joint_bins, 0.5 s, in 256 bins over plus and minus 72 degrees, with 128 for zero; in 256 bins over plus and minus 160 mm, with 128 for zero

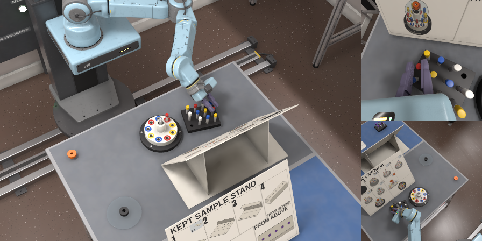R joints -65 92 -92 103 117 80 89, 689 238 63, 75 29 -60, 36 -93 0, 16. Torso joints 486. Camera 1476 -425 1445, -47 32 -82, 52 85 3

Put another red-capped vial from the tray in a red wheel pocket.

128 128 128 128 128 128 128 6 128
